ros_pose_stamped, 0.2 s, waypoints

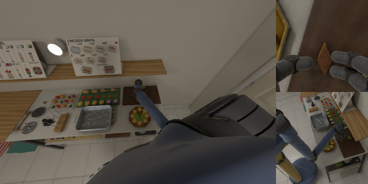R 655 -337 45, -1 1 -100, 99 -16 -1, 31, tips 0 -27 159, 15 26 160, -15 26 160. Base. Head -29 52. Camera 122 -42 949, 54 -30 -79, -48 -88 0
pose: {position: {x: 0.6555, y: -0.3366, z: 0.0448}, orientation: {x: -0.761, y: -0.648, z: -0.001, w: 0.008}}
gripper: {position: 0.0308}
thumb: {thumb_x: 0.0000, thumb_y: -0.0273, thumb_z: 0.1586}
index: {index_x: 0.0152, index_y: 0.0259, index_z: 0.1601}
middle: {middle_x: -0.0152, middle_y: 0.0260, middle_z: 0.1598}
base: {forward: 0.0000, left: 0.0000, turn_left: 0.000}
head: {pan: -0.500, tilt: 0.900}

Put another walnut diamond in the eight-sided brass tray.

pose: {position: {x: 0.6608, y: -0.3405, z: 0.0436}, orientation: {x: -0.744, y: -0.669, z: -0.003, w: 0.000}}
gripper: {position: 0.0311}
thumb: {thumb_x: 0.0000, thumb_y: -0.0273, thumb_z: 0.1587}
index: {index_x: 0.0152, index_y: 0.0260, index_z: 0.1600}
middle: {middle_x: -0.0152, middle_y: 0.0261, middle_z: 0.1597}
head: {pan: -0.498, tilt: 0.900}
